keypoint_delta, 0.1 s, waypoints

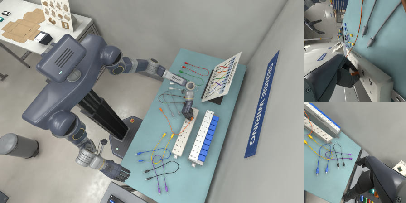R -302 988 71, 0 100 0, 90 0 -43, 96, tips 15 -12 123, 21 106 124, 4 106 125, -13 107 122, -28 104 102. L 151 1169 420, 49 64 -59, 78 -2 62, 0, tips 16 -39 123, 15 -60 126, 7 -45 62, -10 -43 56, -22 -41 51. Base. Camera 1222, -11 89 44, 99 12 0

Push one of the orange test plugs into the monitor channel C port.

R502500500500499501500499501 L499502499502500502502500502t503472486i507535481m500501501r500499500l501501500 B500500500
